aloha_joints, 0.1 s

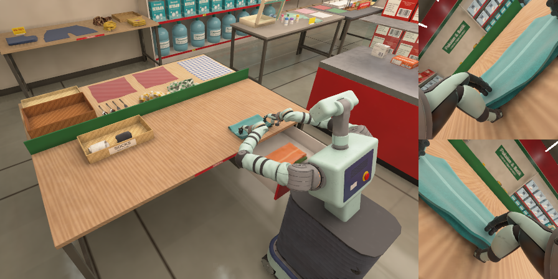R joints 63 52 -40 97 48 -77 75, 688 -213 771, 25 0 -97, 97 0 25, 42, tips 13 12 104, 18 66 105, 4 67 105. L joints 85 29 -64 82 47 -87 99, 689 8 770, 25 0 -97, -97 1 -25, 42, tips 13 -12 104, 18 -67 106, 3 -67 106. Torso joints 112. Base. Camera -219 959 1814, 62 -45 -64, -59 -81 0
[1.488, 0.512, -1.110, 1.431, 0.828, -1.519, 1.735, 0.52, 0.013, -0.012, 0.104, 0.018, -0.067, 0.106, 0.003, -0.067, 0.106, 1.091, 0.905, -0.696, 1.690, 0.837, -1.336, 1.317, 0.52, 0.013, 0.012, 0.104, 0.018, 0.066, 0.105, 0.004, 0.067, 0.105, 0.112, 0.000, 0.000, 0.000]

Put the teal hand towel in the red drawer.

[1.490, 0.511, -1.109, 1.421, 0.827, -1.510, 1.727, 0.43, 0.013, -0.016, 0.104, 0.018, -0.062, 0.106, 0.003, -0.062, 0.106, 1.093, 0.902, -0.697, 1.679, 0.834, -1.327, 1.310, 0.43, 0.013, 0.016, 0.104, 0.018, 0.061, 0.105, 0.004, 0.062, 0.105, 0.112, 0.000, 0.000, 0.000]
